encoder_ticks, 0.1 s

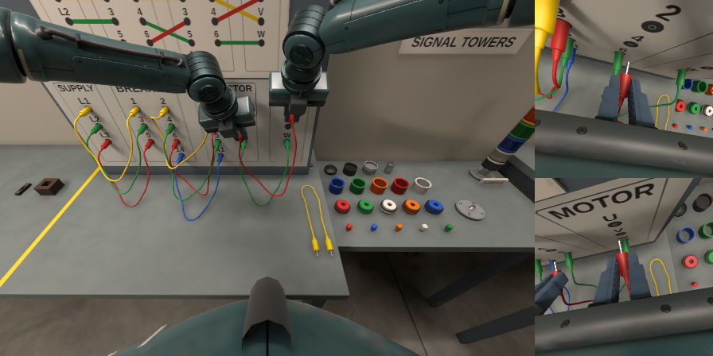R joints 126 14 -125 88 98 -56 70, 584 -58 244, 51 0 -86, -1 -100 -1, 12. L joints 116 24 -121 94 87 -49 75, 583 69 192, 51 -17 -85, -1 -98 19, 12. Torso joints 363. Base. Head 0 44. Camera 111 0 495, 72 0 -69, 0 -100 0
3484,2207,624,3045,3164,1405,2844,12,3372,2321,674,3112,3035,1495,2906,12,363,0,0,2048,2048,2548

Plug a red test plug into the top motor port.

3471,2201,629,3019,3172,1400,2824,0,3365,2318,680,3089,3052,1491,2880,0,363,0,0,2048,2049,2548
